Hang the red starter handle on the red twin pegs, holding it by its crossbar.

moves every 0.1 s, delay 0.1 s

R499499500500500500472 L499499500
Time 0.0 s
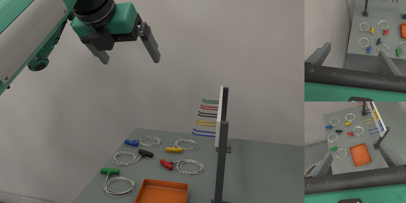C517 R487523392534568565592491461110e428541295 L446523540573568494476517405110e352549585

R499502502500501501500
R500506507501503503500
R501514515502508506500
R503523524502512509500
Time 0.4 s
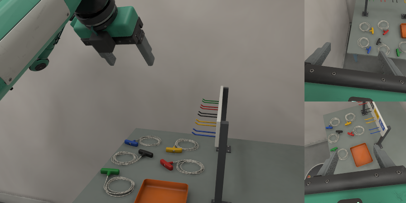C517 R488525394534569564591494458082e428541296 L446523539573568494475517405110e352549585

R505531531503514511500e519516520
R506535536503516512500e523526529
R505537537503517512500
R505536536503516511500
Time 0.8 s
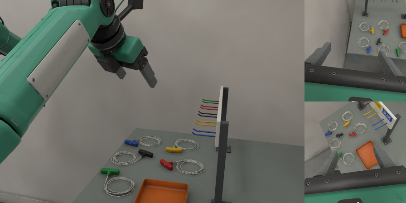C517 R491539408536572559579510440082e435547303 L446523540573568494476517405110e352549585

R505537536502515509500
R506537536501514508500
R506538536501513507500
R507538535500512507500
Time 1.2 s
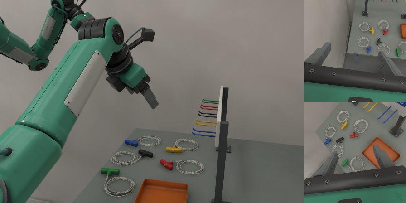C517 R493555423538576553563522425082e442559318 L446523540573568494476517405110e352549585

R507539534499511506500
R507539533499509504500
R506540532498508503500
R506541532497506502500
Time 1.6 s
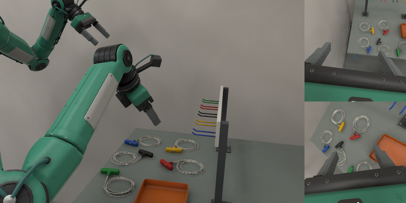C517 R497572438539579547549525417082e445570334 L446523540573568494476517405110e352549585

R507541531495504500500
R508542530494502499500
R509543528493500498500
R509544526492497497500
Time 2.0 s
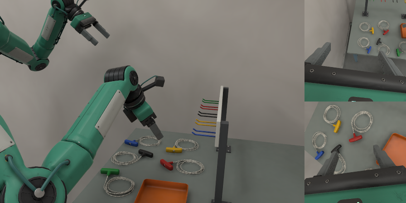C517 R500590451541583539544519412082e445577348 L446523540573568494476517405110e352549585

R509543522490495496500
R509541517490493496500
R507534511491493497500
R505523505494495497500
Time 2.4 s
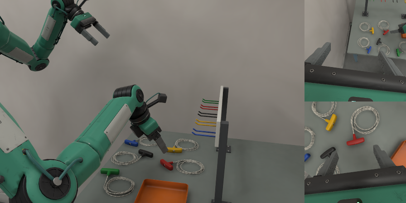C517 R504608461542586530552504415082e447579358 L446523540573568493476517405110e352549585

R503512501497497498500
hold
hold
hold
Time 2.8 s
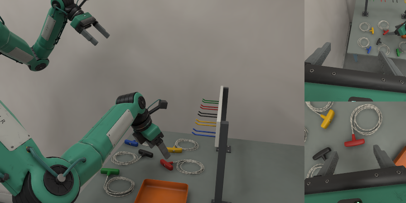C517 R505613462543586528555499417082e447580361 L446523540573568493475517405110e352549585

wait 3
R499498498
hold
hold
R500501499
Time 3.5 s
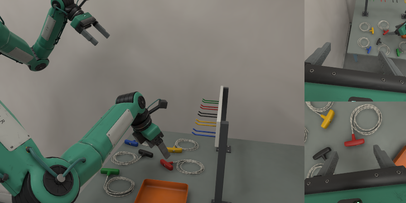C517 R505612461543586528555500417082e447579360 L446523540573568493475517405110e352549585

R502507502
R505514505
R509522508
R511527508
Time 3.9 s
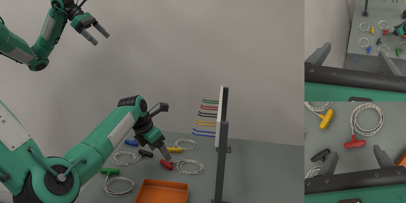C517 R506617463543586528555500417082e447580362 L446523540573568493475517405110e352549585

R510524507
R509518505
R506511503
R503506502
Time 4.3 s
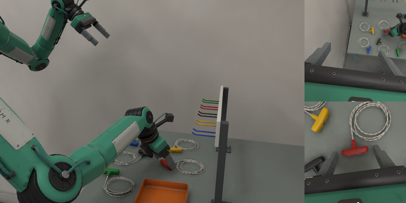C517 R511626466542586528555499417082e446581367 L446523540573568493475517405110e352549585

R501502500
hold
hold
R499499499500499500460
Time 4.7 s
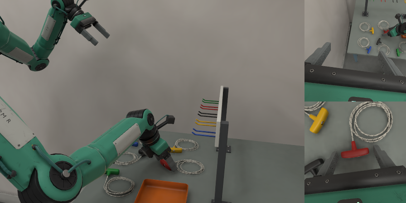C517 R511628466543586528555500417082e446581368 L446523540573568493475517405110e352549585

R499499499500499500460
R500499499501500500460
R500499499501500500490
R499499499500500500490
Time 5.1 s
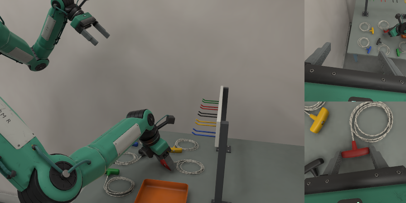C517 R511628467542586528556500417064e446581367 L446523540573568493475517405110e352549585

R499499499500500500490
hold
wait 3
R500494499499498499500
R500488499497495498500
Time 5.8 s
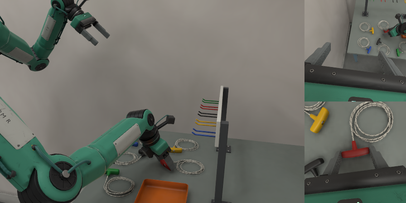C517 R511628467542586528556500417064e446581367 L446523540573568493475517405110e352549585

R500482500492489495500
R499480501488483493500
R500477502486478492500
R500479501484476492500
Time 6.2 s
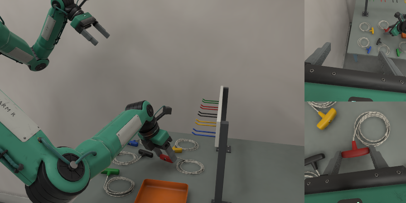C517 R511620467544586525570485430064e451577367 L446523540573568493475517405110e352549585

R500479501483475492500
R500479503483475493500
R501479503483476493500
R502480503483476493500
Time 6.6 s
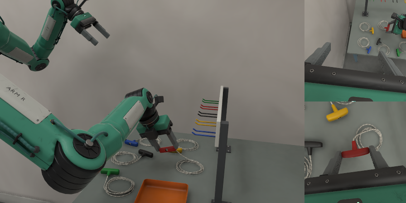C517 R512612469545587520586463465064e459568368 L446523540573568493475517405110e352549585

R502479504483476493500
R503478504482476494500
R503478505482476495500e515478513
R504478505482476495500
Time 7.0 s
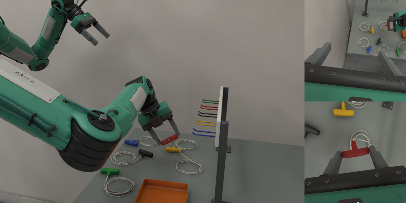C517 R513603470548587514587451507064e467558371 L446523540573568493476517405110e352549585

R504478506482476495500
R506476506481477496500
R506475507480477496500
R507474508480477497500
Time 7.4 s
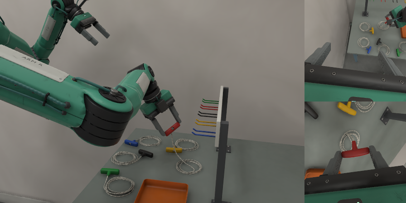C517 R516594474550587507574454549064e473548376 L446523540573568493476517405110e352549585

R509473509480478497500
R511471510480479498500
R514470511480480498500
R517469513479481499500
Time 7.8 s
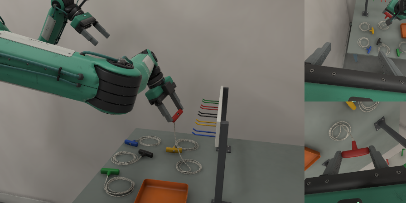C517 R520583478552585498551471581064e477535385 L446523540573568493476517405110e352549585

R522469513480483499500
R525471511482486499500
R523480505487491500500
R516490501492495500500
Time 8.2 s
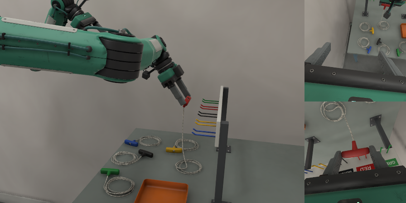C517 R530571484554583486531495595064e478522398 L446523540573568493476517405110e352549585

R508497498
R502498498
hold
hold
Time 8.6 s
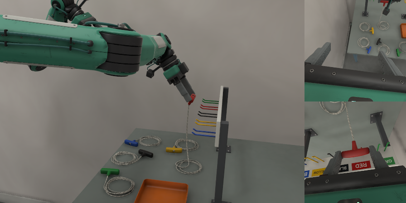C517 R533570484555582484528500596064e478519402 L446523540573568493475517405110e353549585

hold
R505500498
R512501496500500499500
R522501493499499499500 L499499498
R528501492
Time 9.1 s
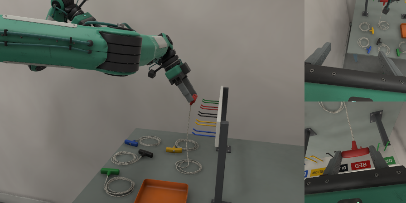C517 R535571483555582484529500596064e478519402 L446523540573568493475517405110e352549585

R527502492
R522503493
R514505495
R508507497
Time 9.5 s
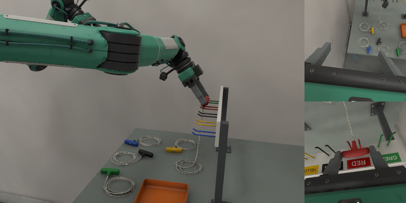C517 R546572480555582483528501596064e477518404 L446523540573568493476517405110e352549585

R503506498
R500504498
hold
R499500498
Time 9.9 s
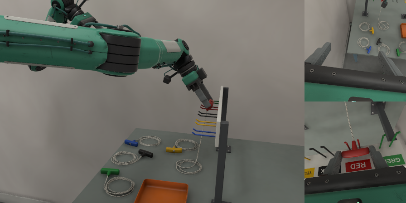C517 R549575480556582484528501596064e477520405 L446523540573568493475517405110e352549585

hold
hold
R499499499500500500518
hold
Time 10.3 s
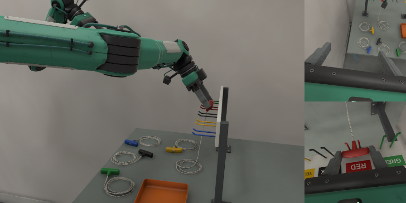C517 R549575480556581484528501596064e477520405 L446523540573568493475517405110e352549585

hold
hold
hold
R496496499
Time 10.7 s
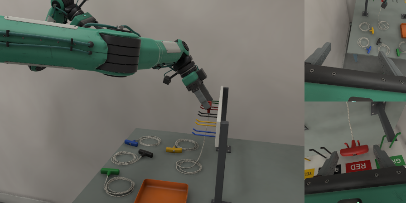C517 R549575480556582483528501596082e477520405 L446523540573568493475517405110e352549585

R492492500
R484485502
R476478504e501496496
R472472506
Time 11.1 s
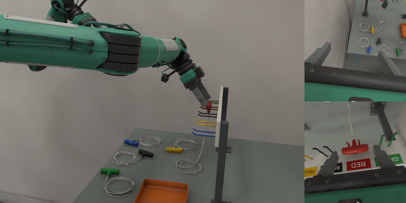C517 R546572481556581483528501596082e477519404 L446523540573568493475517405110e352549585

R471470506
R473469505
R474470504
R480476503
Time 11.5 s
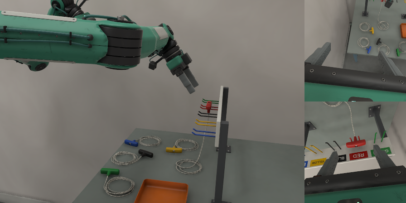C517 R534560484556581484527500596082e478514402 L445523540573568493475517405110e352549585

R486483502
R492490500
hold
hold
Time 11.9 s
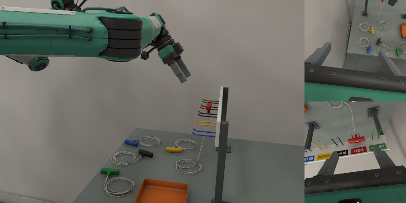C517 R528553485556581484528500596082e478510402 L446523540573568493475517405110e352549585

hold
hold
hold
hold
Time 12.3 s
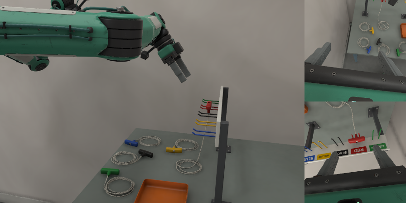C517 R528553485556582484528500596082e478510402 L446523540573568493475517405110e352549585

hold
hold
hold
hold
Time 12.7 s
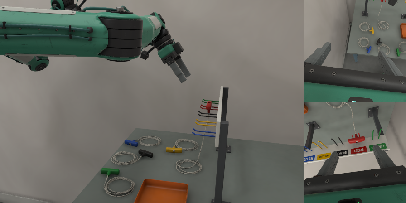C517 R528553485556582484528501596082e478510402 L446523540573568493475517405110e352549585

done
